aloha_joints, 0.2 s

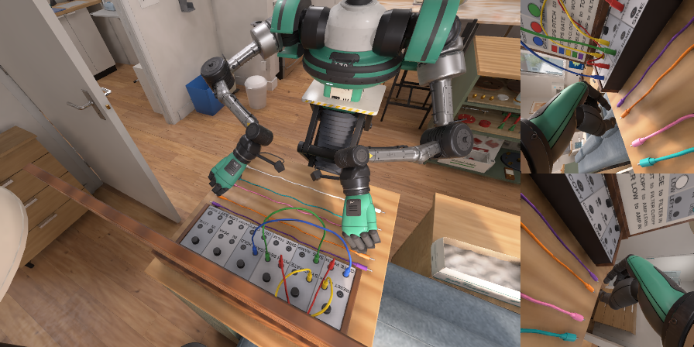R joints 67 41 -82 100 21 -92 53, 536 -225 59, -1 -54 -84, 100 -6 2, 7, tips 15 31 124, 16 63 125, 6 44 75, -10 40 66, -22 39 60. L joints 38 27 -45 100 -3 -94 28, 539 209 60, 1 52 -85, -100 -1 -2, 7, tips 15 -31 124, 15 -63 126, 6 -43 74, -10 -40 66, -22 -39 59. Torso joints 337. Base. Camera 877 145 635, -57 -37 -73, -46 88 -8
[0.657, 0.479, -0.780, 1.751, -0.055, -1.642, 0.483, 0.07, 0.015, -0.031, 0.124, 0.015, -0.063, 0.126, 0.006, -0.043, 0.074, -0.010, -0.040, 0.066, -0.022, -0.039, 0.059, 1.163, 0.714, -1.424, 1.746, 0.369, -1.598, 0.921, 0.08, 0.015, 0.031, 0.124, 0.016, 0.063, 0.125, 0.006, 0.044, 0.075, -0.010, 0.040, 0.066, -0.022, 0.039, 0.060, 0.337, 0.000, 0.000, 0.000]

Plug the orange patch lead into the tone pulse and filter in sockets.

[0.675, 0.464, -0.868, 1.710, -0.168, -1.659, 0.477, 0.08, 0.015, -0.031, 0.124, 0.015, -0.062, 0.126, 0.006, -0.043, 0.074, -0.010, -0.040, 0.066, -0.021, -0.039, 0.059, 1.167, 0.666, -1.491, 1.712, 0.271, -1.653, 0.902, 0.08, 0.015, 0.030, 0.125, 0.015, 0.063, 0.126, 0.006, 0.044, 0.074, -0.010, 0.040, 0.066, -0.021, 0.039, 0.060, 0.337, 0.000, 0.000, -0.001]
